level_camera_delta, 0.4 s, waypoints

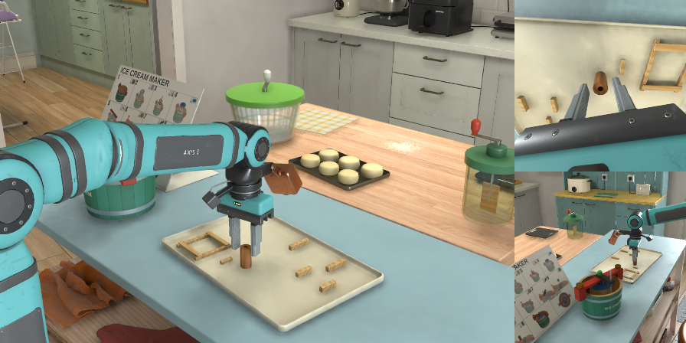R -32 639 1146, 0 100 0, -81 0 58, 40. Camera 691, 0 38 92, 100 1 0

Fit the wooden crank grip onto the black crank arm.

R500513500500500500500
